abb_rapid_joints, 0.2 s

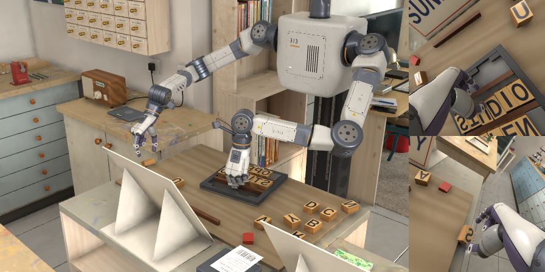R joints 25 57 -33 93 48 -52 34, 582 -384 65, 2 15 -99, 99 -13 0, 33, tips 15 13 124, 15 79 125, 6 43 74, -10 40 66, -22 39 60. L joints 47 13 -62 87 40 -98 69, 493 5 46, -49 -8 -87, -85 -16 50, 20, tips 15 -23 124, 15 -71 125, 6 -44 73, -10 -40 66, -22 -40 58. Torso joints 824. Base. Camera 1596 930 825, -65 -65 -39, -70 72 -2
T_ROB_R: MoveAbsJ [25.0,57.4,-33.2,93.0,48.1,-51.7,34.4], vmax, fine, tool0;
T_ROB_R: g_MoveTo 33.2;
T_ROB_R: Set_thumb [14.7,13.2,124.2];
T_ROB_R: Set_index [15.4,79.4,125.3];
T_ROB_R: Set_middle [6.4,43.4,74.0];
T_ROB_R: Set_ring [-9.7,40.3,65.9];
T_ROB_R: Set_little [-21.5,38.9,59.5];
T_ROB_L: MoveAbsJ [47.4,13.3,-62.2,87.2,40.3,-97.7,68.6], vmax, fine, tool0;
T_ROB_L: g_MoveTo 19.8;
T_ROB_L: Set_thumb [14.9,-22.7,124.3];
T_ROB_L: Set_index [15.1,-71.3,125.1];
T_ROB_L: Set_middle [6.2,-43.9,72.8];
T_ROB_L: Set_ring [-9.8,-40.5,65.8];
T_ROB_L: Set_little [-21.9,-39.9,58.4];
Set_torso [824.2];
Set_base [0.0,0.0,0.0];

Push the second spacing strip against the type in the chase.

T_ROB_R: MoveAbsJ [25.0,57.4,-33.2,93.1,48.1,-51.7,34.5], vmax, fine, tool0;
T_ROB_R: g_MoveTo 31.4;
T_ROB_R: Set_thumb [14.7,16.3,124.2];
T_ROB_R: Set_index [15.0,76.5,125.3];
T_ROB_R: Set_middle [6.5,43.5,73.7];
T_ROB_R: Set_ring [-9.7,40.3,66.0];
T_ROB_R: Set_little [-21.2,39.0,59.1];
T_ROB_L: MoveAbsJ [46.5,13.9,-63.3,90.5,40.2,-98.6,71.1], vmax, fine, tool0;
T_ROB_L: g_MoveTo 20.0;
T_ROB_L: Set_thumb [15.0,-22.6,124.3];
T_ROB_L: Set_index [15.2,-71.2,125.6];
T_ROB_L: Set_middle [6.2,-43.9,73.6];
T_ROB_L: Set_ring [-9.9,-40.5,65.8];
T_ROB_L: Set_little [-21.7,-39.9,58.7];
Set_base [0.0,-0.1,0.0];
